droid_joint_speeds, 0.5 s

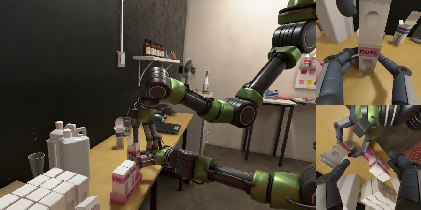R joints -40 35 79 -40 -101 -114, 576 107 142, 1 0 -100, -79 62 -1, 90, tips 0 -54 146, 12 53 147, -12 53 147. L joints -18 -4 91 71 -25 25, 628 44 52, 97 -1 -26, -1 -100 0, 36, tips 0 26 145, 12 -27 147, -12 -27 147. Torso joints 566. Base. Camera 347 675 422, 30 -93 -21, -95 -31 5

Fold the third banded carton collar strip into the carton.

[0.02, -0.02, 0.04, -0.05, -0.15, 0.16, 0.29, 0.000, 0.000, 0.000, 0.000, 0.000, 0.000, 0.000, 0.000, 0.000, 0.00, 0.00, 0.00, 0.00, 0.00, 0.00, 0.83, 0.000, 0.000, 0.000, 0.000, 0.000, 0.000, 0.000, 0.000, 0.000, 0.000, 0.000, 0.000, 0.000]
